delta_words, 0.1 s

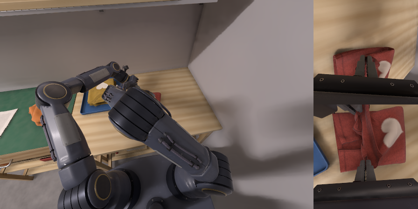R -132 599 410, 29 90 33, 95 -23 -21, 2. L -115 598 545, 59 81 4, 80 -57 -18, 4. Base. Head -9 54. Camera 1451, 0 81 58, 100 0 0

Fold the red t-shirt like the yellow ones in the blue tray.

R left 12 down 11 away 1 tipaway 0 close 2 L left 13 down 13 away 1 tipaway 0 open 2 B500500500 E499499
